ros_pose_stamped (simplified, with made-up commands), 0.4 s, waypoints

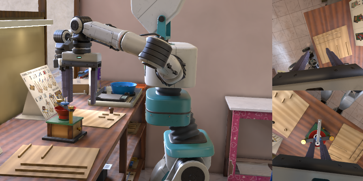R 506 -36 209, -4 -2 -100, -27 96 -1, 20. L 370 370 274, 0 0 -100, 97 -24 0, 75. Base. Camera 170 1712 573, 1 -98 -19, -100 -1 3
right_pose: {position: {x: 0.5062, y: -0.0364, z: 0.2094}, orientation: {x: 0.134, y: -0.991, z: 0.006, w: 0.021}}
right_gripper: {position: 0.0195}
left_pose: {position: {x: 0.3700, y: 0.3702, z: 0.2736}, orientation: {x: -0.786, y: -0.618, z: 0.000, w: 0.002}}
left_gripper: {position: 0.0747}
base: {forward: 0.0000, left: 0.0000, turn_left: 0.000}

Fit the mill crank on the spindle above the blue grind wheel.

right_pose: {position: {x: 0.5057, y: -0.0371, z: 0.1993}, orientation: {x: 0.134, y: -0.991, z: 0.006, w: 0.022}}
right_gripper: {position: 0.0082}
left_pose: {position: {x: 0.3700, y: 0.3702, z: 0.2732}, orientation: {x: -0.786, y: -0.618, z: 0.000, w: 0.002}}
base: {forward: -0.0002, left: 0.0000, turn_left: 0.000}
